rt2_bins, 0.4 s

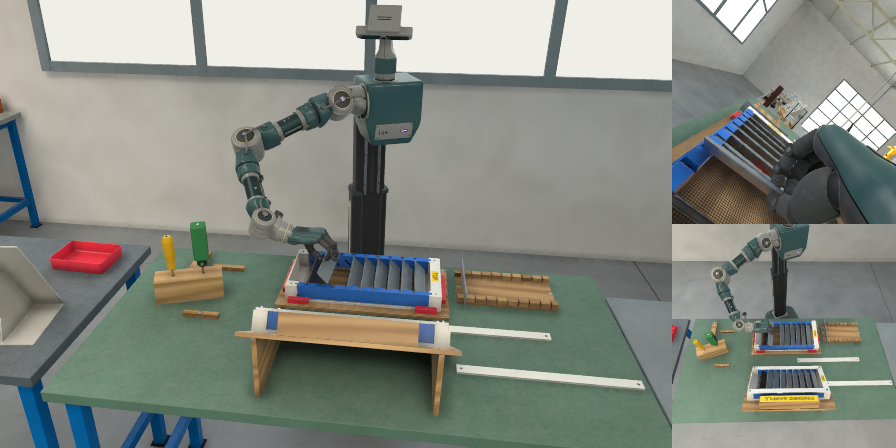R 471 -307 96, 22 50 -84, 24 80 54, 0, tips 16 32 125, 23 44 118, 5 44 114, -13 68 122, -28 70 109. Base. Camera 1923 -677 926, -87 23 -43, 26 97 0

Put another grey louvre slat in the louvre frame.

0 128 132 123 129 129 130 255 128 128 128 128 128 128 128 128 128 128 128 128 128 128 128 128 128 128
